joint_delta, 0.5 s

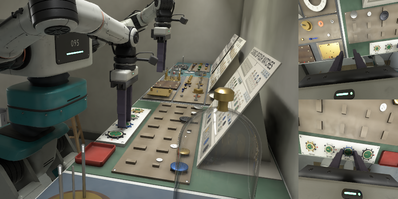R joints 113 23 -105 115 -73 77 -97, 352 -52 25, 0 0 -100, 8 -100 0, 43. L joints 124 63 -98 114 113 -104 58, 370 291 143, 0 0 -100, 9 -100 0, 40. Torso joints 269. Base. Camera 675 -837 332, -29 92 -27, 95 31 4

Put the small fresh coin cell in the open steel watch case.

R518553499466522534415478 L502499501498502498500500 T498 B500500500
